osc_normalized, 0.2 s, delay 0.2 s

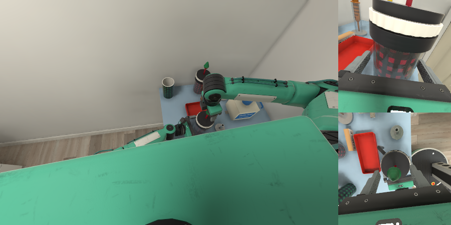R 367 -264 244, 0 -22 -98, -100 -4 0, 70. L 368 -263 72, 9 -98 -18, -100 -9 0, 110. Base. Camera 117 -14 800, 45 -9 -89, -19 -98 0

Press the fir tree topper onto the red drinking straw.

[0.002, -0.001, 0.140, 0.000, 0.000, 0.000, -0.28, -0.013, 0.121, 0.022, 0.000, 0.000, 0.000, -1.00, 0.000, 0.000, 0.000]
